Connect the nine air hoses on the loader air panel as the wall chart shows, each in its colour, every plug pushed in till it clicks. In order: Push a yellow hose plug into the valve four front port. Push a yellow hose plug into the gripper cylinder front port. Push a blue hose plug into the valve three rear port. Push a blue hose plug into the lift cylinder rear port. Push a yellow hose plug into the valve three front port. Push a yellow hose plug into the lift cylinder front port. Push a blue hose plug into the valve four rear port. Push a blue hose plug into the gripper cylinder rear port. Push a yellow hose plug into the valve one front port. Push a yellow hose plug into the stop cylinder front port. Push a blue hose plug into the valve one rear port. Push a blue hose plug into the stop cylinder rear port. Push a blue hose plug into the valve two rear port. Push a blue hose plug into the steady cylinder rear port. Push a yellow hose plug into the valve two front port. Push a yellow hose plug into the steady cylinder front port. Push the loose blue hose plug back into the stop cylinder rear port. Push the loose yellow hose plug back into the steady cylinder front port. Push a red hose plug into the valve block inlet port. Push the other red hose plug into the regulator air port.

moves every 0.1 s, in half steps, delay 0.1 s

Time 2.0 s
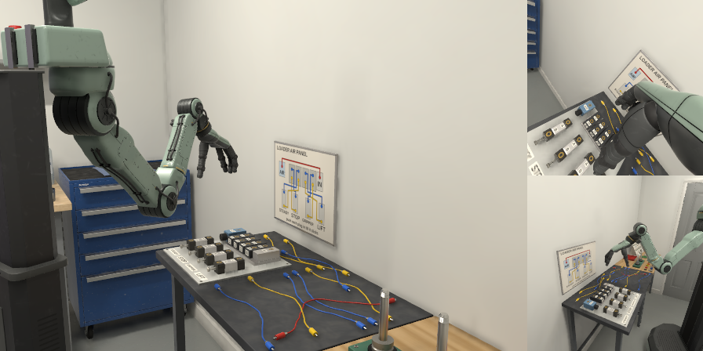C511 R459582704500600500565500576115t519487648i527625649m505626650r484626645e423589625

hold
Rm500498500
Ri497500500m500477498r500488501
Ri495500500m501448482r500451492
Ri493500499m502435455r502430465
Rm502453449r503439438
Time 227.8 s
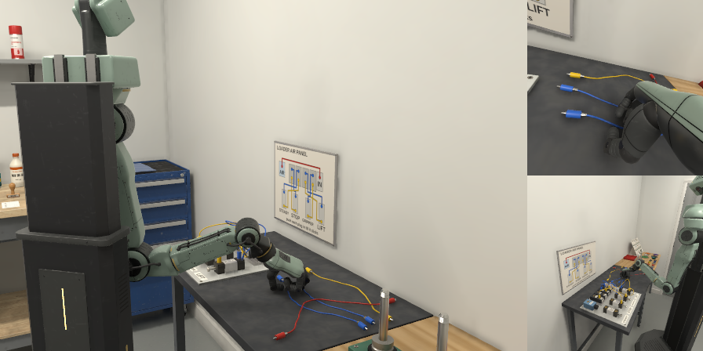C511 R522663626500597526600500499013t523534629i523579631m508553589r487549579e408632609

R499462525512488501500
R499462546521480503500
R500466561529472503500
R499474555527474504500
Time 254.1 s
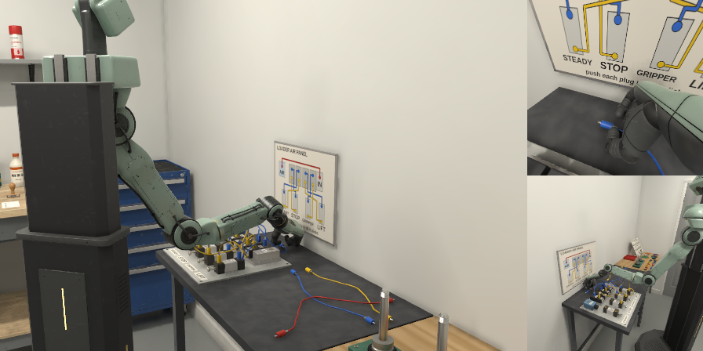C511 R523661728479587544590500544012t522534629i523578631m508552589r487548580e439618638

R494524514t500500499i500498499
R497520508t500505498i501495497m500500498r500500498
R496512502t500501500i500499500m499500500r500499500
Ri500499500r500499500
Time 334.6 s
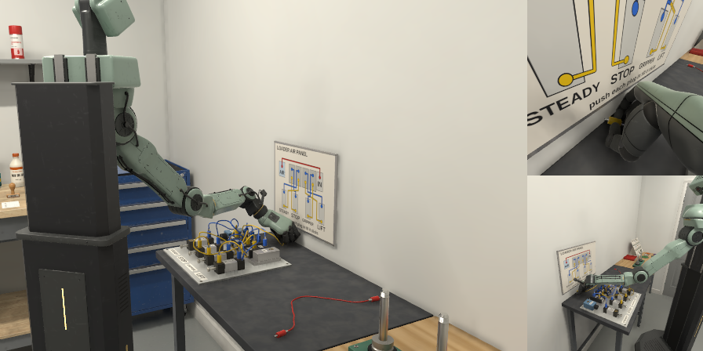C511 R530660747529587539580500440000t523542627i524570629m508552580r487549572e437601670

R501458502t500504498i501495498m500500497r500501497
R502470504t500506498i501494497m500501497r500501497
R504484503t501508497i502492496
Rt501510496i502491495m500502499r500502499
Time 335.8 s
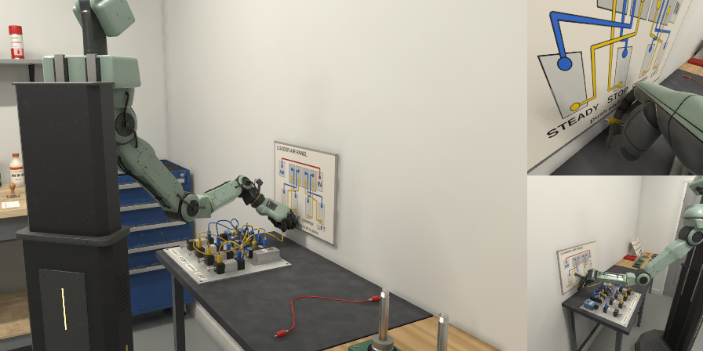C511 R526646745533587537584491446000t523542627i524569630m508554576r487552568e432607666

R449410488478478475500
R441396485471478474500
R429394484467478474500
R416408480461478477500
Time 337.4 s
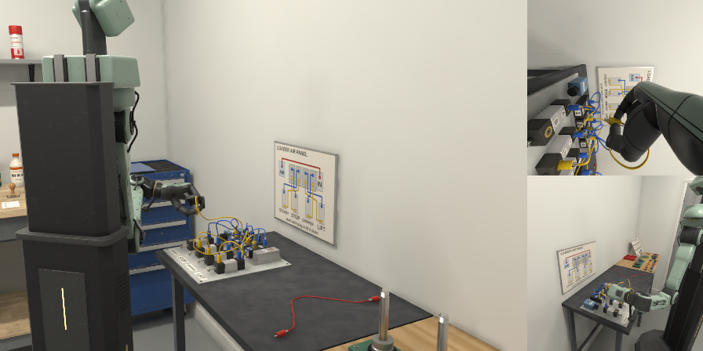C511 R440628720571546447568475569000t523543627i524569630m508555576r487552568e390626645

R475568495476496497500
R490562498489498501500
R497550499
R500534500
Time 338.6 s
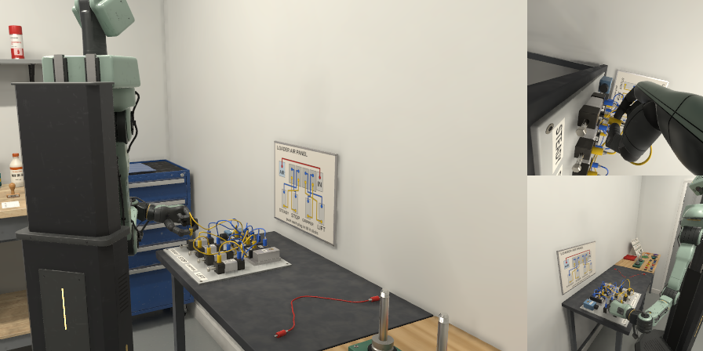C511 R437644719573538444565483574001t523542628i524570630m508554575r487552567e390627643

R499514498490492498500
R498516501495494498500
R500514500
R500512500
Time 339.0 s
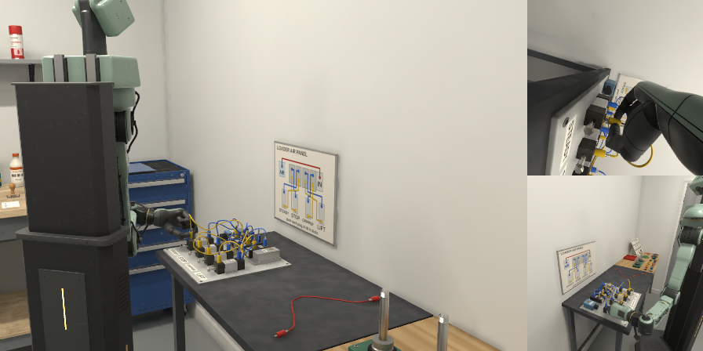C511 R437647719576534445562486577001t523542628i524570630m508554575r487552567e390627641

Rt501507497i502492496m500500501
Rt502508497i502491496
Rt502510496i502490495
Rt502511495i502489494
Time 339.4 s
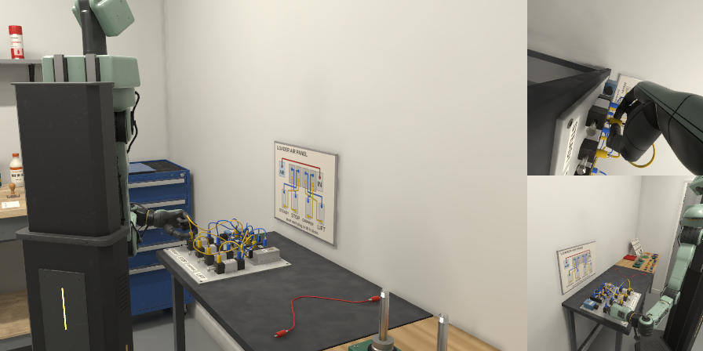C511 R436647719576534445562486577000t522543628i525570630m508554576r487552567e390627641

Rt502514493i502486492r500500501
R502504499t503518491i503483490
R502506499i504482490
R502510499t504519490
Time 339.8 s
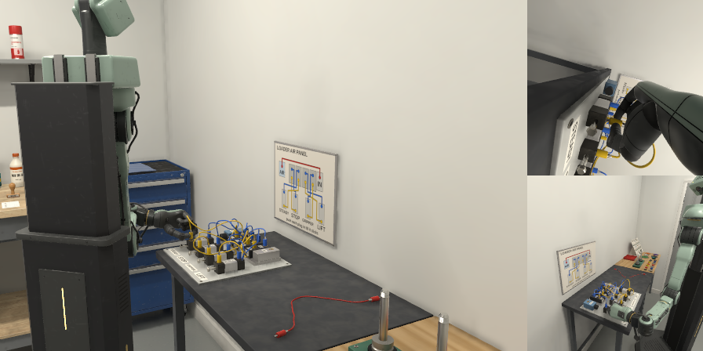C511 R437648719576534445562486577000t521543628i525569630m508555576r487552568e390627641

R502514499
R503520496498500501500
R503526496
R503524496
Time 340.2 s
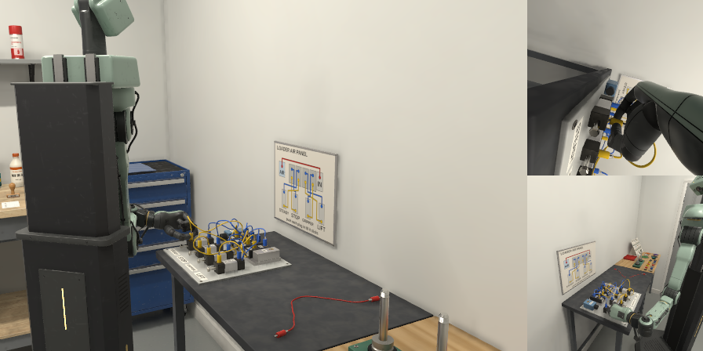C511 R437650719576535445562486577000t520544627i524570630m508555576r487552568e390627641

hold
R503508496
R503502496
R503502496
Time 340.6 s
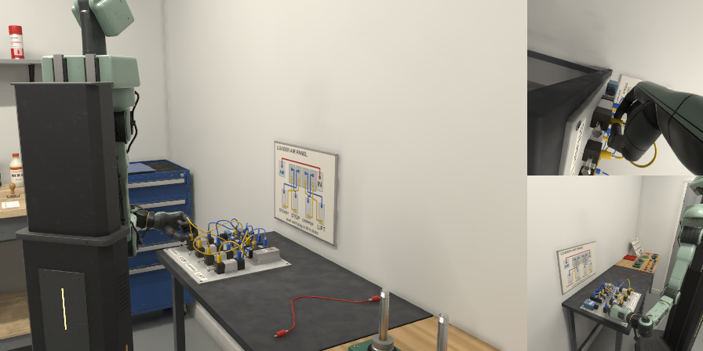C511 R437649719576535445562486577000t521544628i524569630m508555576r487552568e390627641

hold
hold
R500500500500500500500
hold
hold
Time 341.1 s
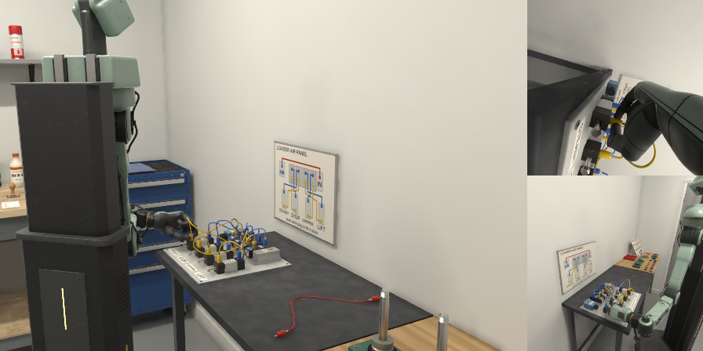C511 R437649719576535445562486577000t521543628i524570630m508555576r487552568e390627641

hold
Rt502512494i502488494
Rt500503499i500497499
Rt500499500i500500501
Ri500501500
Rt500499499
Rt500499500i500501499
Rt501497500i500503499
Rt501492501i499507500m500499505r500498504
Ri499508500m500498509r500499506
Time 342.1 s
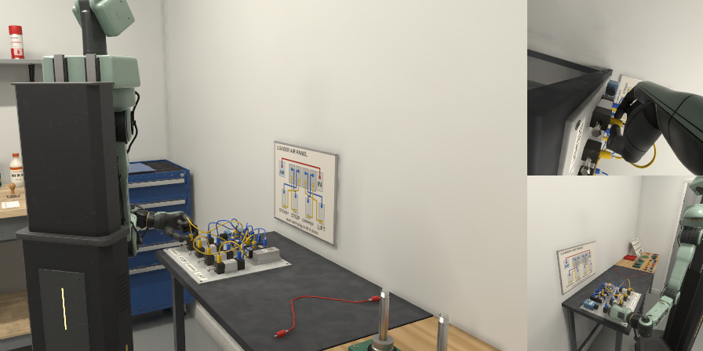C511 R437649719576535445562486577007t522538628i524574630m508554577r487551569e390627641

Ri499505501m500498509r500499506
Rt501499500i500501500m500500507r500499506
Ri500499501m500500505r500498505
Ri500499500r500498505
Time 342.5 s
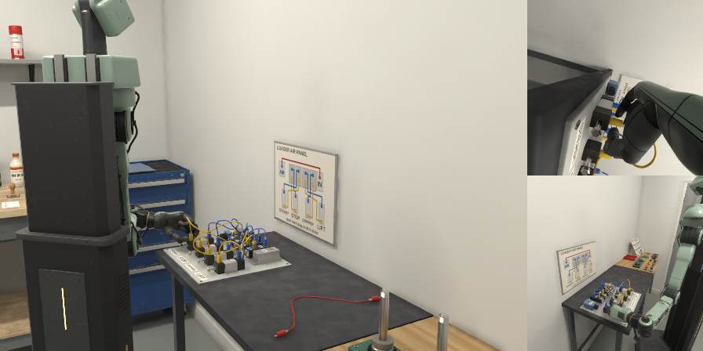C511 R437649719576535445562486577013t522534629i523579630m508553587r487549577e390627641

Rm500500502
R496496502
R488486506
R483474511
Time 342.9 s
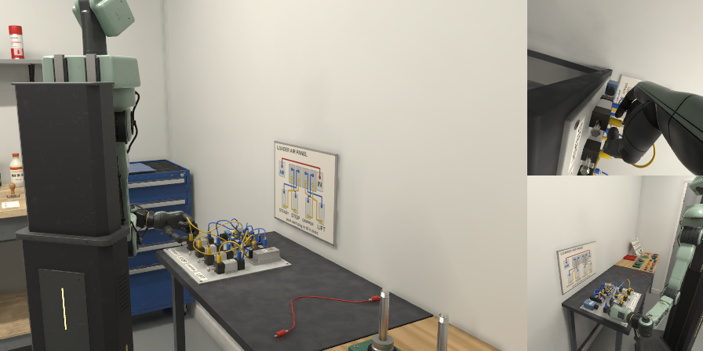C511 R435648720576535445562486578012t523534628i523578630m508553589r487548580e389627642

R485458510
R495442503505502502500
R516430487516502505500
R538428469530504510500
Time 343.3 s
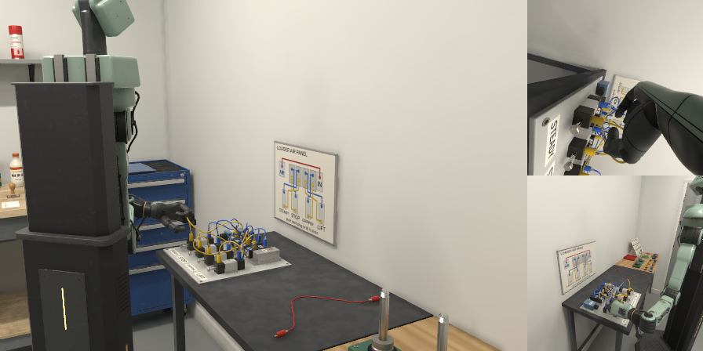C511 R435636720575540447562483576012t523534628i523578630m508553589r487548580e389627642

R555436454539508511500
R564444445544510511500
R577444436550514510500
R591442427556518509500
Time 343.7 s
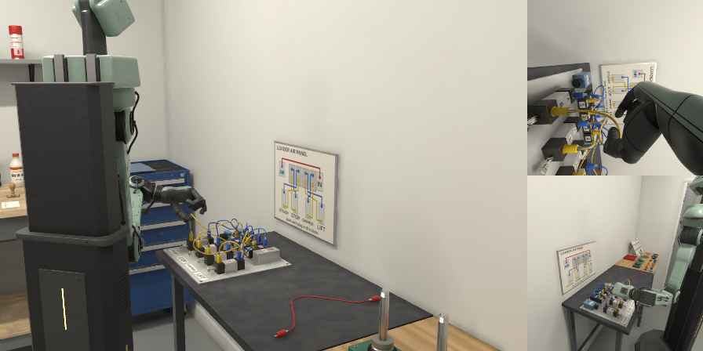C511 R449624709566563460570465562012t523534629i523578630m508553589r487548580e394630632

R600448418557522507500t499500500
R602460414550524506500
R600480415540526504500
R600500418532530502500
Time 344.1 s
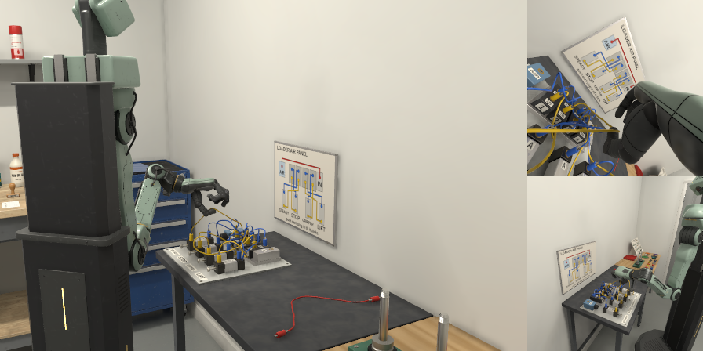C511 R470616691556580477582452532014t525533629i523578630m508553589r487548580e398632621

R600512418527530500500
R604514413525532501500t492504498
R602522414524532503500t499501499
R599526421524532503500
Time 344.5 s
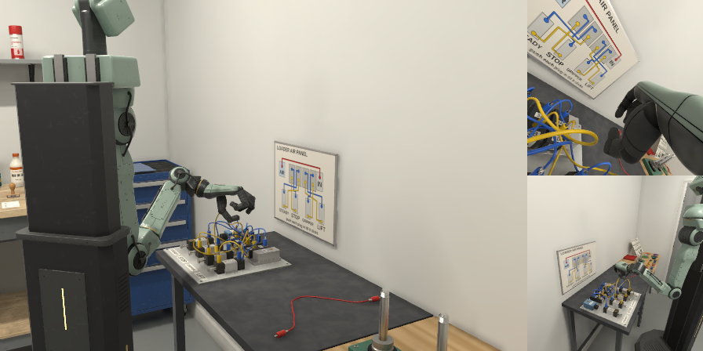C511 R493620673549585482587451501012t521534628i523578630m508553589r487548580e400632618

R598526423525532501500t501500500
R600526420524532499500
R604526418526532498500
R607526414528532497500
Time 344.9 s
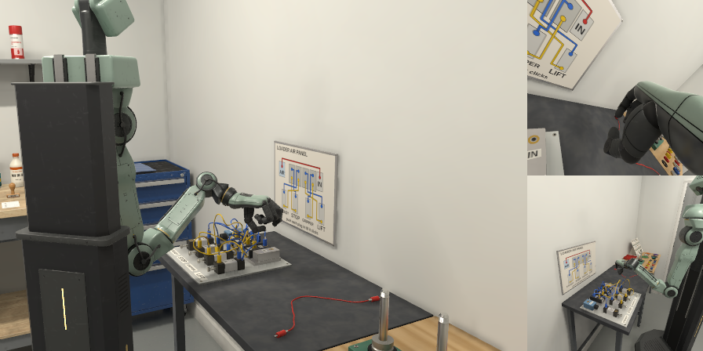C511 R515625655544589489584455470012t522534628i523578630m508553589r487548580e406631619

R607528414528532497500
R607530414528532497500
R608530413528532497500
R607530414529530499500
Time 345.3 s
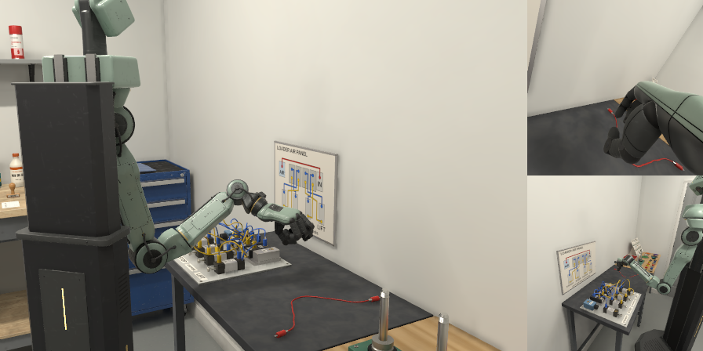C511 R539632636543590498573464441012t522534628i523578630m508553589r487548580e419629620

R603534416529528499500
R602536419529526499500
R600538420529526499500
R597540421530526501500
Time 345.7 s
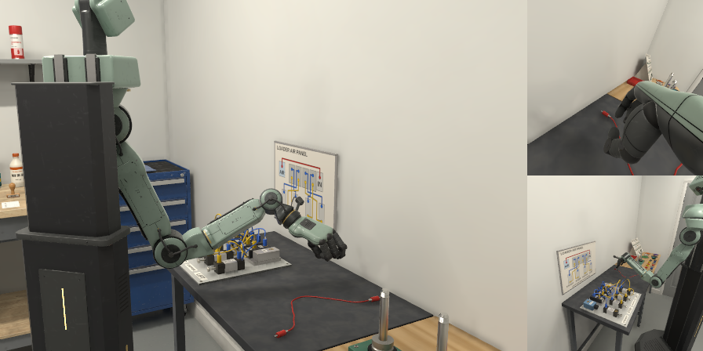C511 R562639618544589511559481421012t522534628i523578630m508553589r487548580e436624618

R594542425528526502500
R580546437523522502500
R559550452517516503500
R533554472510510502500
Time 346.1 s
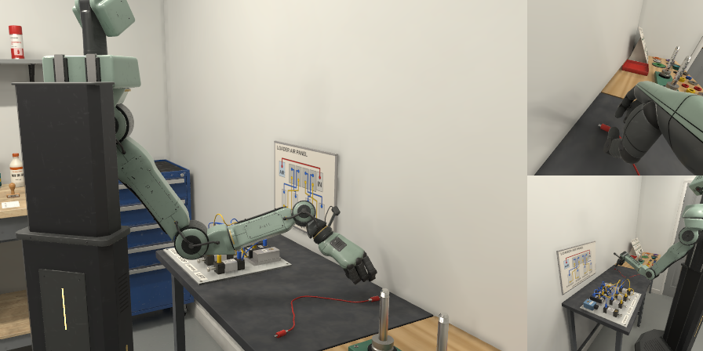C511 R579649605544588520546498411012t522534628i523578630m508553589r487548580e452615613

R514554488505504502500
R504546498
R501530502
R499516503
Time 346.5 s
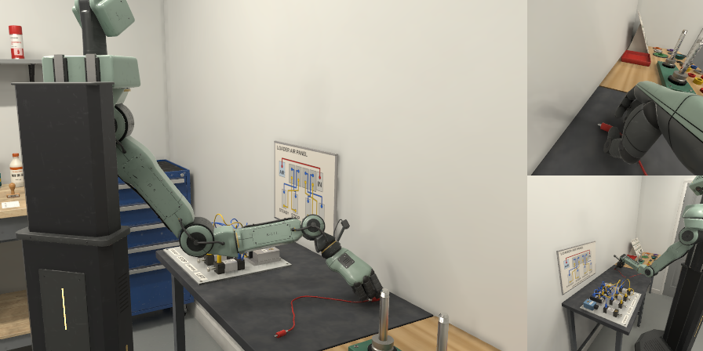C511 R581658603544587522544500410012t522534628i523578630m508553589r487548580e453614612

hold
hold
hold
R500484500
R498466501
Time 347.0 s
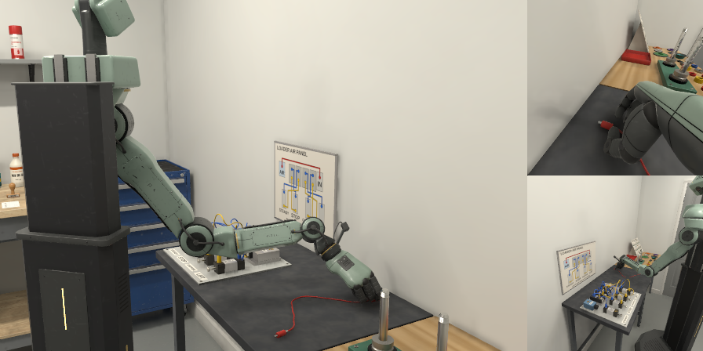C511 R581659603544587521544500410012t522534628i523578630m508553589r487548580e453614613

R492442506496498497500
R481422516494494496500
R464414532488488495500
R452414547482484491500
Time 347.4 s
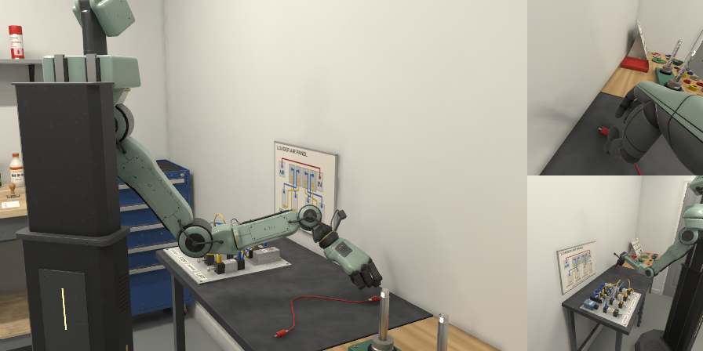C511 R578644606545587520547496412012t522534628i523578630m508553589r487548580e449617614

R439414560478478491500
R428412570475474490500
R420412577472474489500
R414410582470474490500
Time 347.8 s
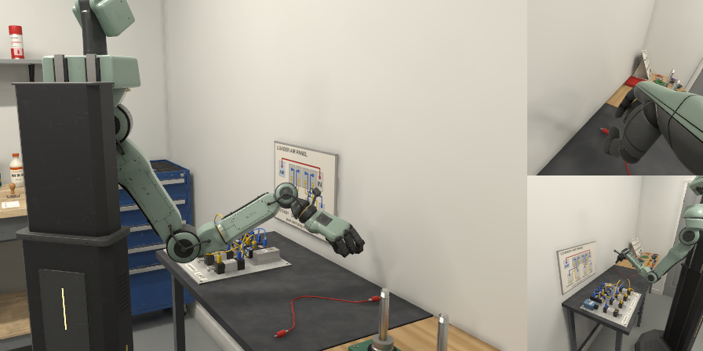C511 R564625619549586512560477423012t522534628i523578630m508553589r487548580e437623619

R408416587471472492500
R405430591472470494500
R400448598470468498500
R396466605470466502500
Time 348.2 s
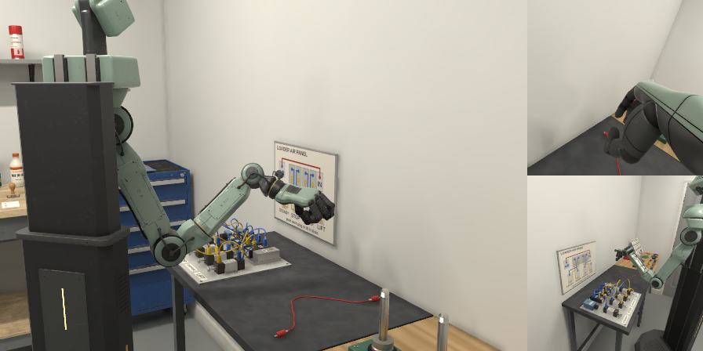C511 R543607638553585503572457445012t522534628i523578630m508553589r487548580e425627624

R393478608469464505500
R392484609469464505500
R392484609469464505500
R394486605469462505500
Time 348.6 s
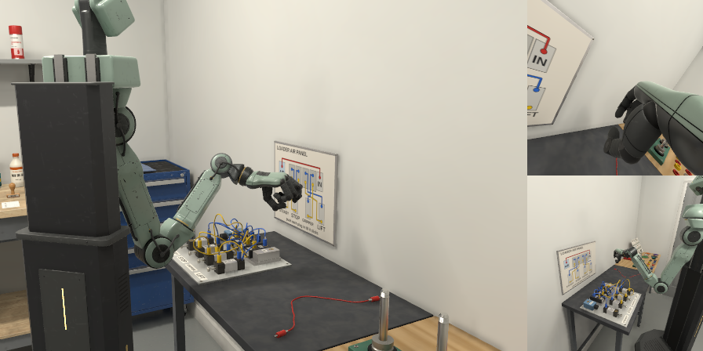C511 R519602662552585496583449477012t522534628i523578630m508553589r487548580e415629628

R394490601469462505500
R393498595467462506500
R391506589464462505500
R388516580461464507500
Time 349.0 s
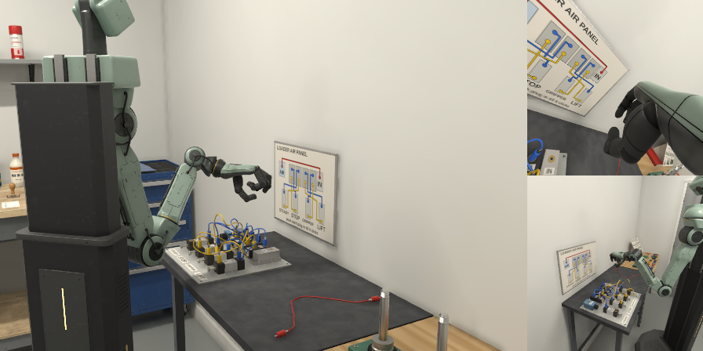C511 R496600683552585489585450515012t522534628i523578630m508553589r487548580e408629632

R386524572458464506500
R387528569455464505500
R391532564454464503500
R400536560458468501500
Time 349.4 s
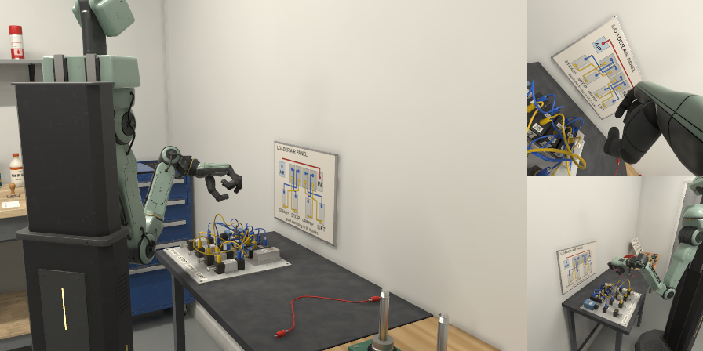C511 R474604697554581477579460547012t522534628i523578630m508553589r487548580e402629634

R419544548464476500500
R445552533476482501500
R469558518485490501500
R488560506494496501500
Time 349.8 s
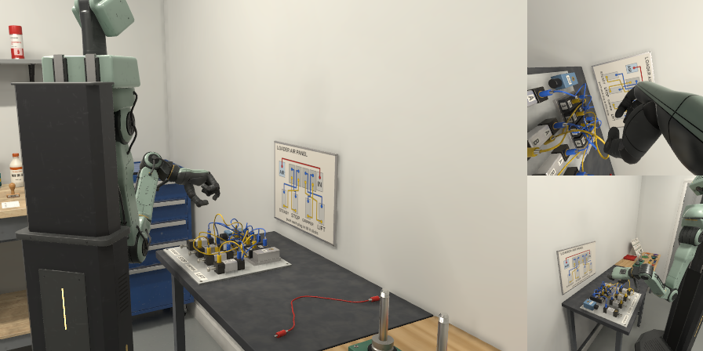C511 R455615707561572467567476571012t522534628i523578630m508553589r487548580e397630633

R496552502
R500536500
R501520502
R500510500
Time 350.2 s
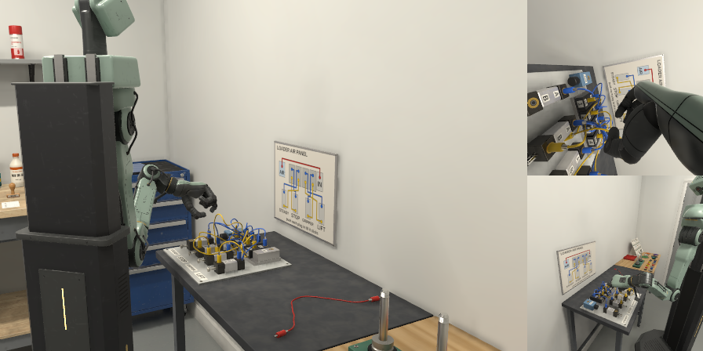C511 R455624707561572467566477572012t522534628i523578630m508553589r487548580e396631629

hold
hold
hold
R505502497
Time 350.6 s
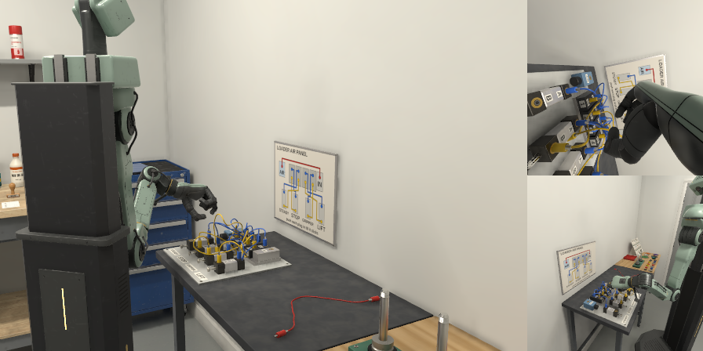C511 R454625707561572467566477572012t522534628i523578630m508553589r487548580e396631628

R510506493
R514510488
R518512486501498502500
R520514486
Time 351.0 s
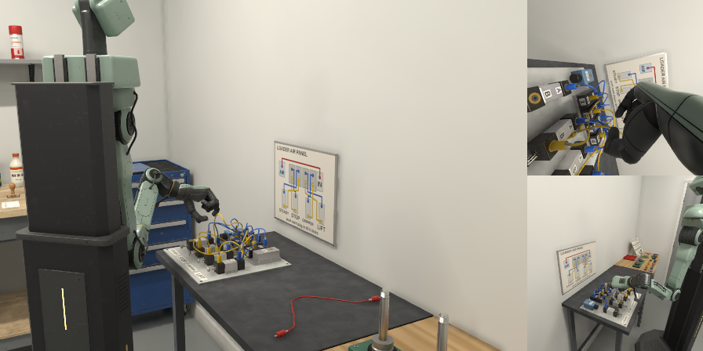C511 R457627706561572467566478572012t522534628i523578630m508553589r487548580e397631626

R520514486t500501500i500499500
R514510488
R509508491t501506498i501495498m500500498r500500498
R504504495t500502500i500498500m500500501r500501500
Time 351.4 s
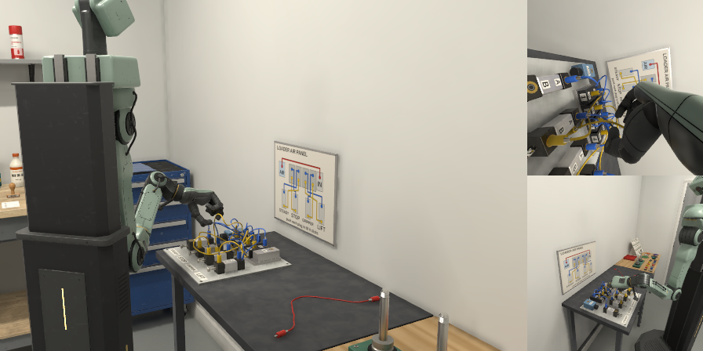C511 R461630703560573467566478572011t522535628i523578630m508553589r487548580e397632622

Rt500503499i500496499m500500499r500500499
Rt500498501i500500501m500500501r500500501
Ri500499500
Rt501504499i501495499m500500499r500500499
Rt500502501i500498501m500500501r500500501
